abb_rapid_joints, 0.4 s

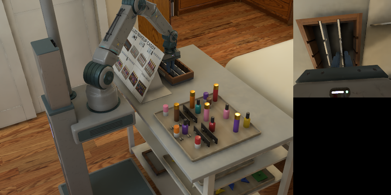R joints -29 46 -7 97 10 37 -75, 554 246 42, 0 0 -100, -100 -4 0, 14. Torso joints 488. Camera -311 -1344 1161, 33 74 -59, 90 -44 -5
MoveAbsJ [-29.2,46.3,-6.7,96.7,9.9,37.1,-75.4], vmax, fine, tool0;
g_MoveTo 14.0;
Set_torso [487.8];

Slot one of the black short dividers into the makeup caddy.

MoveAbsJ [-30.2,41.5,-8.7,97.1,10.3,41.6,-76.0], vmax, fine, tool0;
Set_torso [487.0];
